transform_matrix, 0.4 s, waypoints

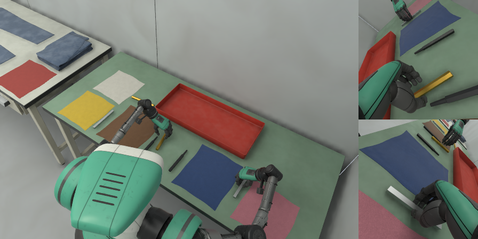R 544 -300 17, 1 0 -100, 5 100 0, 8, tips 16 37 123, 22 60 125, 4 59 125, -12 59 121, -28 56 109. L 588 209 43, 0 -1 -100, -9 100 -1, 33, tips 15 -23 124, 21 -71 125, 4 -71 126, -12 -71 122, -28 -74 109. Base. Camera -202 -317 1274, 58 31 -76, 49 -87 3
right matrix: -0.999 0.048 0.005 0.544 0.047 0.999 -0.003 -0.300 -0.005 -0.003 -1.000 0.017; gripper: 0.008; thumb: 0.016 0.037 0.123; index: 0.022 0.060 0.125; middle: 0.004 0.059 0.125; ring: -0.012 0.059 0.121; little: -0.028 0.056 0.109
left matrix: -0.996 -0.094 0.000 0.588 -0.094 0.995 -0.013 0.209 0.001 -0.013 -1.000 0.043; gripper: 0.033; thumb: 0.015 -0.023 0.124; index: 0.021 -0.071 0.125; middle: 0.004 -0.071 0.126; ring: -0.012 -0.071 0.122; little: -0.028 -0.074 0.109
base: 0.000 0.000 0.000

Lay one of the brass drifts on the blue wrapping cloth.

right matrix: -0.993 0.120 0.007 0.542 0.120 0.993 -0.002 -0.295 -0.008 -0.001 -1.000 0.056; gripper: 0.000; thumb: 0.019 0.070 0.106; index: 0.020 0.039 0.116; middle: 0.005 0.048 0.120; ring: -0.012 0.056 0.120
left matrix: -0.996 -0.094 0.001 0.589 -0.094 0.995 -0.012 0.210 0.000 -0.013 -1.000 0.030; thumb: 0.015 -0.022 0.125; index: 0.021 -0.070 0.126; ring: -0.012 -0.072 0.122; little: -0.028 -0.073 0.109
